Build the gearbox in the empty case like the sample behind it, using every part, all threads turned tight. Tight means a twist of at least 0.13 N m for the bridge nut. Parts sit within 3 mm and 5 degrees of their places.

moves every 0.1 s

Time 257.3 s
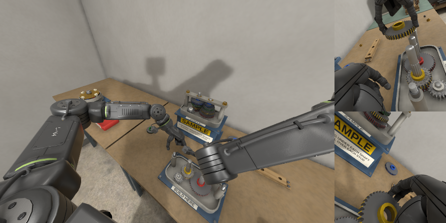C538 R543602297501600501573499568068t513499605i520579606m505579605r491535547l482535542e581508265 L514615324497595470401500512041t513497605i513425605m505464562r491466555l482467550e423560320

R476500487e469491504
R487503493e478493502
Re486496500
hold
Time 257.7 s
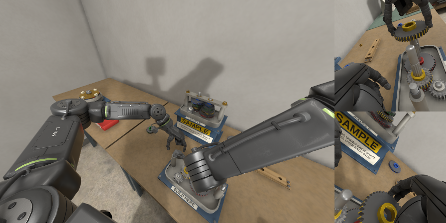C538 R538603295501600500573499568068t513499605i520579606m505579605r491535547l482535542e571505266 L514615324496595470401500512041t513497605i513425605m505464562r491466555l482467550e423560320

R500499498
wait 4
R501499498
hold
hold
hold
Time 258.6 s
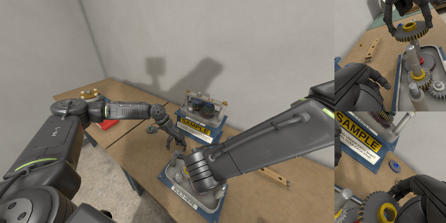C538 R538603294500600500573500568068t513499605i520579606m505579605r491535547l482535542e571505266 L514615324497595470401500512041t513497605i513425605m505464562r491466555l482467550e423560320

R502502499
R502506499
R502507498
R502507498
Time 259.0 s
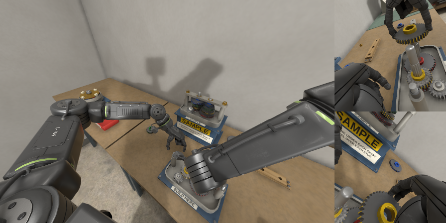C538 R538605294500600500573500568068t513499605i520579606m505579605r491535547l482535542e571507267 L514615324497595470401500512041t513497605i513425605m505464562r491466555l482467550e423560320

R501506498
R501505499
R500504499
R500503499
